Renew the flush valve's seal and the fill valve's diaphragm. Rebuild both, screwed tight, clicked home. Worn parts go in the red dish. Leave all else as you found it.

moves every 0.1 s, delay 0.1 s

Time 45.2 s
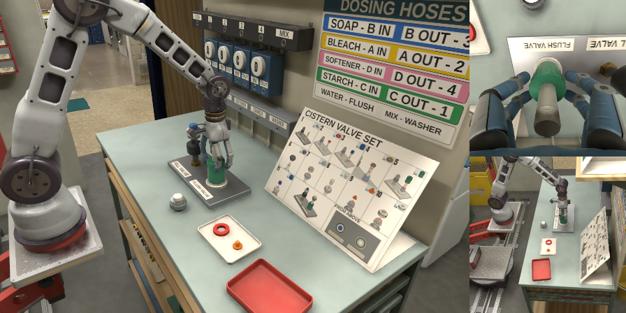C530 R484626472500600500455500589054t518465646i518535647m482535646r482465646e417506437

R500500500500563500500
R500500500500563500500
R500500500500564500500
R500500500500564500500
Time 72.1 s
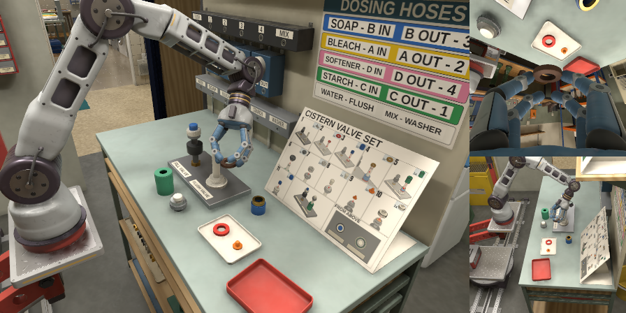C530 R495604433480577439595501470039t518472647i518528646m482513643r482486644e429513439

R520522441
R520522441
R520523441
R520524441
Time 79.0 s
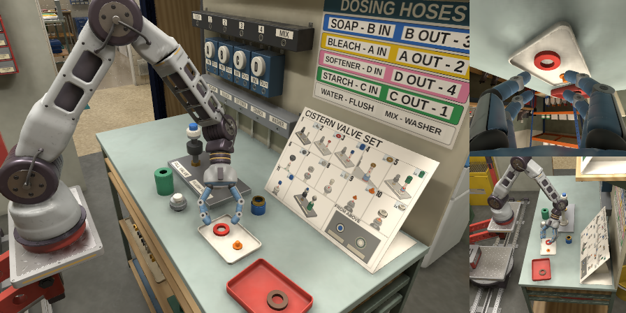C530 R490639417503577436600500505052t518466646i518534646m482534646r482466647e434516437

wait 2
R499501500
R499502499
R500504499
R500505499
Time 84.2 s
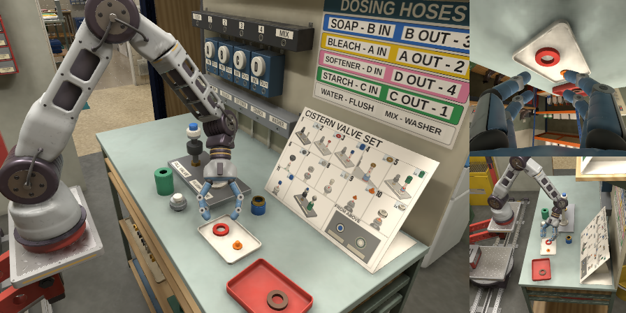C530 R490637417502577436600500503052t518466646i518534647m482534647r482466647e433515437

hold
R500501500
hold
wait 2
R500501499
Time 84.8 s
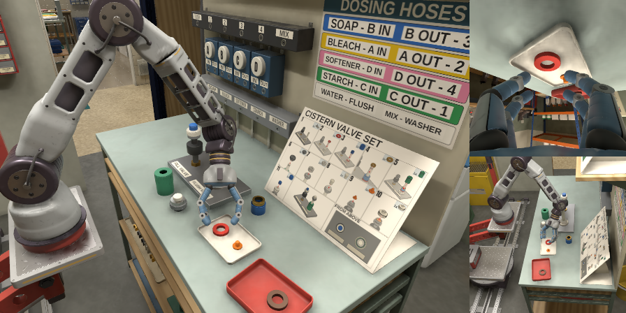C530 R490639417503577436600500504052t518466646i518534647m482534647r482466647e434516437

R500503499
R500505499
R500505500
R500505500
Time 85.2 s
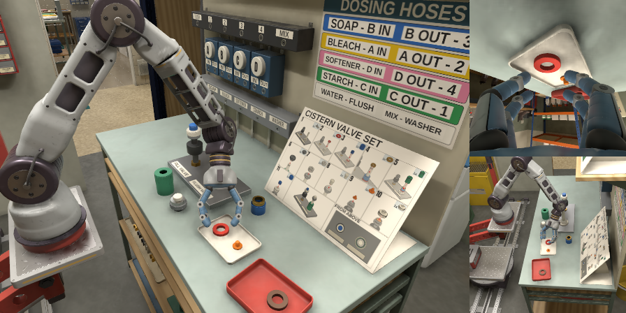C530 R490640416503577436600500504052t518466646i518534647m482534647r482466647e435516437

R500505500
R500505500
R500505500
R500506500
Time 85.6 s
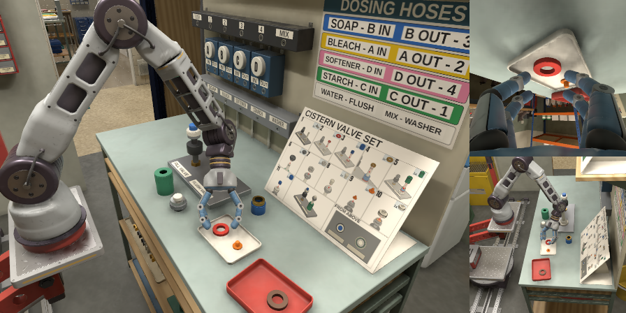C530 R490642416503577436600500504052t518466646i518534647m482534647r482466647e436517437

R500506500
R500505500
R500504500
R500503500
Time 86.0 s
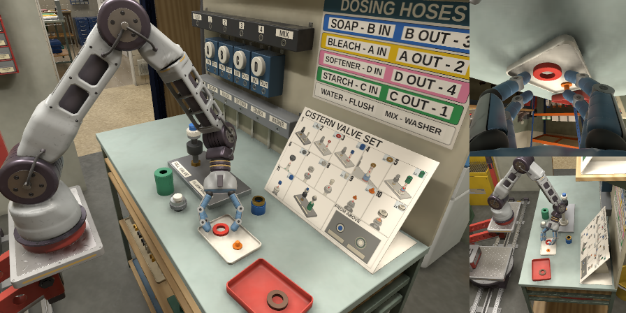C530 R490644416503577436600500504052t518466646i518534647m482534647r482466647e438518438

R500500500
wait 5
Rt500502500i500498500m500498500r500502500
Rt500503500i500495499m500494499r500506499
Rt500505499i500491498m500491498r500509498
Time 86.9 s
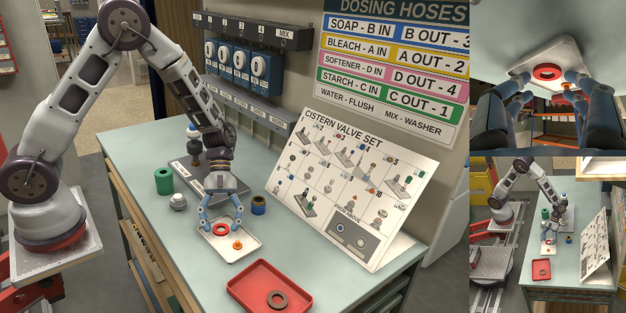C530 R490644416503577436600500504051t518467646i518534647m482534647r482466647e438519438

R500501500t500506499i500491498m500492498r500509498
Rt500505499i500494499m500494499r500506499
Rt500505500i500495500m500495500r500505500
Ri500495500m500496500r500504500
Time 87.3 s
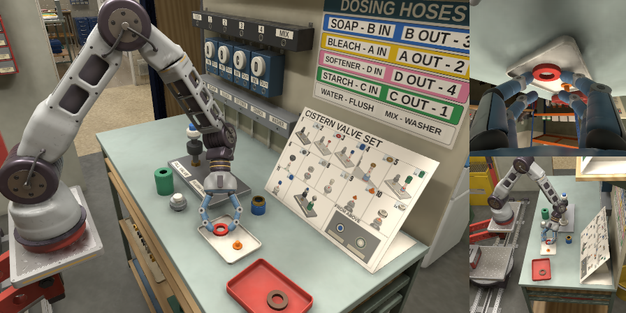C530 R490645416503577436600500504040t518471646i518527645m482525645r482475645e438519438

Rt500505500i500494500m500497500
Rt500506499i500493499m500497500r500503500
Ri500492499m500497500r500503500
hold
R500500500
R500497500
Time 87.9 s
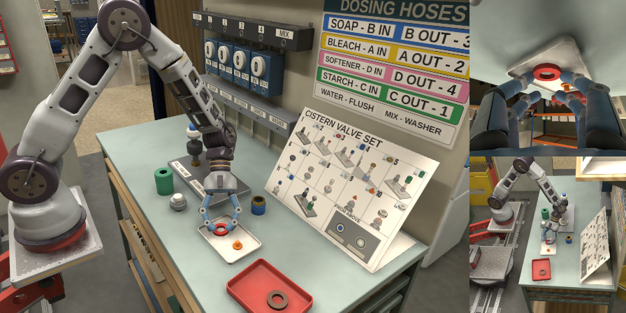C530 R490645416503577436600500504039t518472646i518527646m482520645r482481645e438519438

R500492500
R500486500
R500482500500501500500
R500473503500503500500
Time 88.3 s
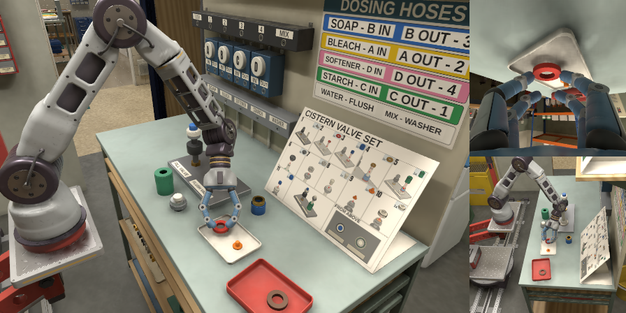C530 R490641416503577436600500504038t518472646i518527646m482519645r482481645e436517437

R500463507500505500500
R499454517500506500500
R498450527499508500500
R496452538499509500500
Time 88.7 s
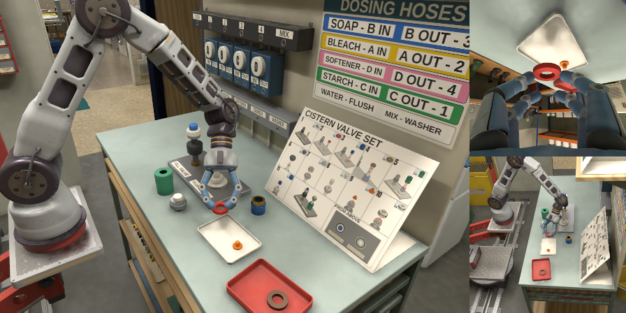C530 R490625421498577436600500497038t518472646i518527646m482519645r482481645e429512436

R495456544500509501500
R495462549500509501500
R495466553500509500500
R494472556499509500500
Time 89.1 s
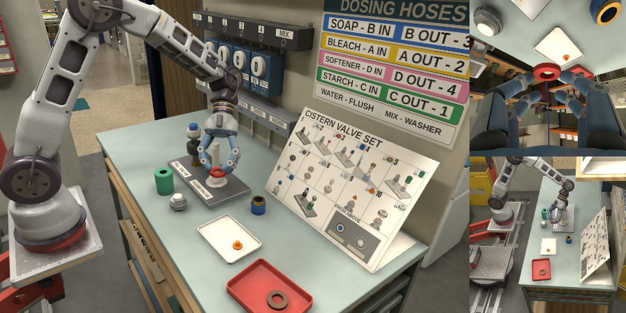C530 R487608439490577437599500485038t518472646i518527646m482519645r482481645e423509440

R493475556499509500500
R495481552500508501500
R495484545500507500500
R497490533500505500500
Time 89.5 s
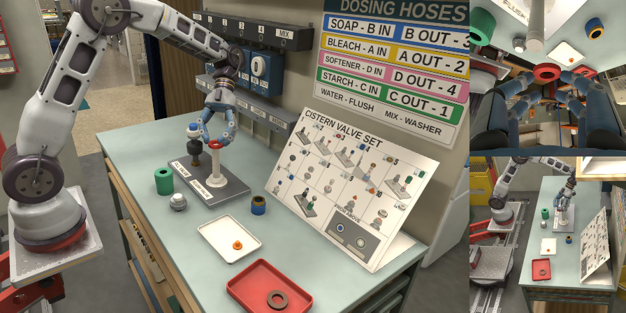C530 R484598461483577438597500474038t518472646i518527646m482519645r482481645e423512449

R497494522500504500500
R499499511
hold
hold
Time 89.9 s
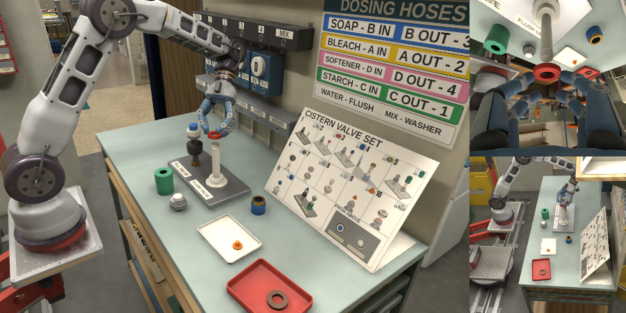C530 R483596469481577439595500470038t518472646i518527646m482519645r482481645e425515453

hold
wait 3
R500505499
R500510499
R500514500
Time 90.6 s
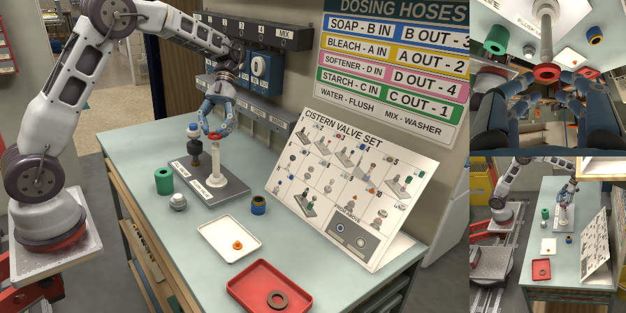C530 R483597469481577439595500470038t518472646i518527646m482519645r482481645e425515453

R500515500
R500513500
R500511500
R500512500
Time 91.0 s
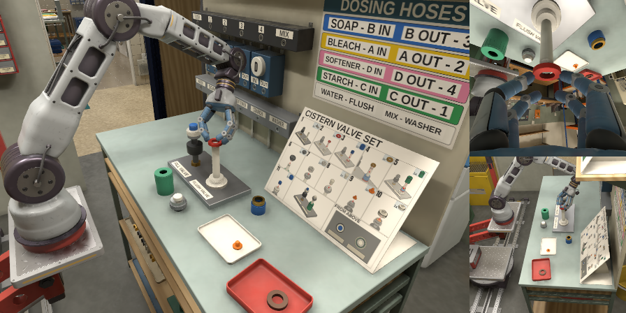C530 R483603469480577439595500470038t518472646i518527646m482519645r482481645e426516454

R500517500
R500524500
R500530500
R500533500
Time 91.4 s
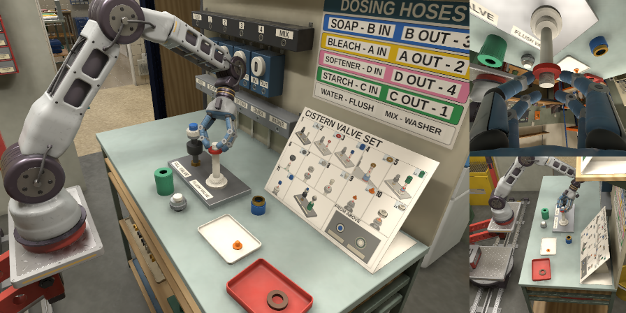C530 R483611469480577439595500470038t518472646i518526646m482519645r482481645e428518456

R500534499
R500534500
R500533500
R500529500
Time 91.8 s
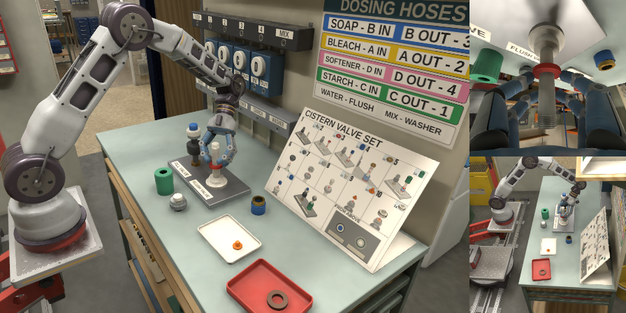C530 R483624469480577439595500470038t518472646i518526646m482519645r482481645e432523459

R499523500t500506499i500492498m500498499r500502499
R499515500m500497500
R499508500r500502500
Rt501499500i500496499m500502501r500498501
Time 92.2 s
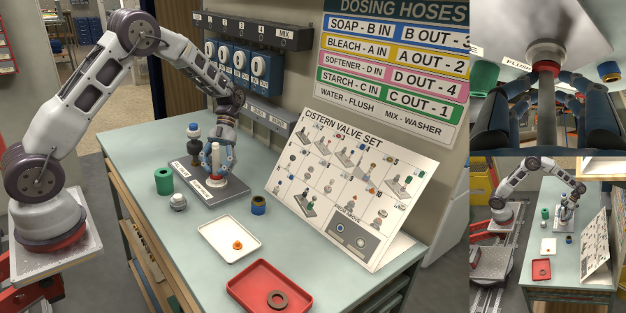C530 R483632469481577439595500470028t518479645i518524646m482518645r482482644e436527461

Rt501493502i500504501m500510502r500491502
R500503500t501489502i500508501m500514502r500486502
Rt501489502i500509501m500513501
Rt501487502
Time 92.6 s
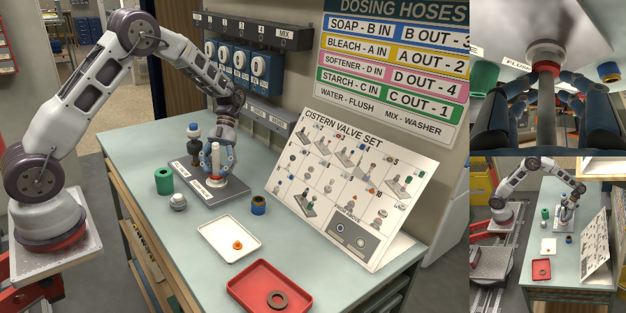C530 R483632469481577439595500470034t518477645i518528646m482527647r482473646e436527461

Rt501486502i500503500
Rt501486502m500501500
Rt500495501r500499500
Rt500503500
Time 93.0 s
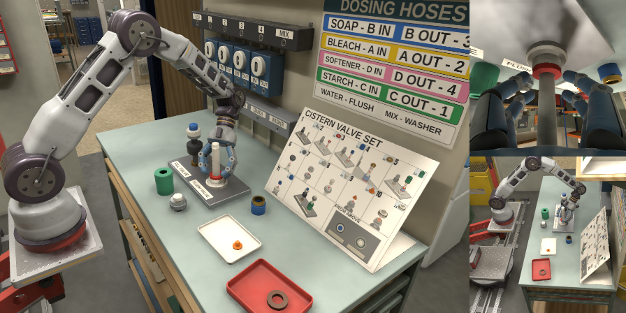C530 R483633469480577439595500470053t519463647i518532647m482532647r482469647e436527461

Rt500505500
hold
hold
hold
R500494500
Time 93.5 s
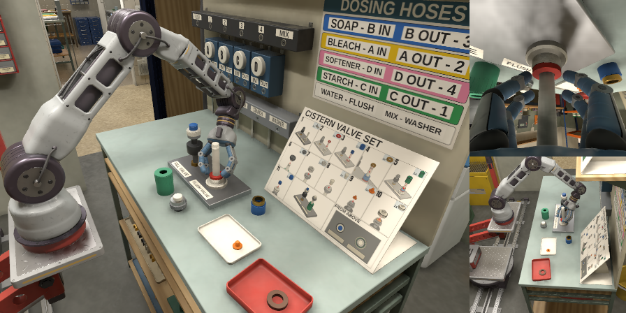C530 R483633469481577439595500470049t519467647i518532647m482532647r482468647e436527461

R500487500
R500475500
R500466500
R500458500
